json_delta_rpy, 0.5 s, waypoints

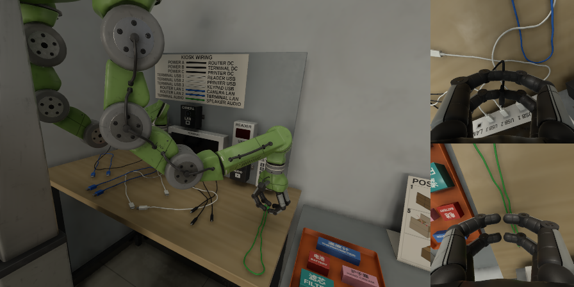R 414 -453 923, 5 0 -100, 17 99 0, 3, tips 19 -9 131, 18 10 130, -18 9 131, -18 -9 130. L 510 124 942, 2 -1 -100, 54 84 0, 0, tips 19 5 129, 18 -4 129, -18 -10 129, -18 10 129. Base. Camera -247 -581 1336, 85 46 -28, 49 -87 6

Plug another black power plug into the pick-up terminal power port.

{"right": {"position": {"x": 0.1, "y": 0.3, "z": 0.0}, "thumb": {"thumb_x": 0.0, "thumb_y": -0.3, "thumb_z": -0.3}, "index": {"index_x": 0.0, "index_y": 0.2, "index_z": 0.2}, "middle": {"middle_x": 0.0, "middle_y": -0.4, "middle_z": -0.3}, "ring": {"ring_x": 0.0, "ring_y": -0.3, "ring_z": -0.2}}, "left": {"position": {"x": 49.3, "y": 42.0, "z": -42.8}, "rotation": {"roll": 0.0, "pitch": -0.1, "yaw": 32.1}, "thumb": {"thumb_x": -0.2, "thumb_y": -17.9, "thumb_z": -14.2}, "index": {"index_x": 0.0, "index_y": 27.4, "index_z": -24.0}, "middle": {"middle_x": 0.0, "middle_y": 28.9, "middle_z": -23.0}, "ring": {"ring_x": 0.0, "ring_y": -28.7, "ring_z": -24.2}}}
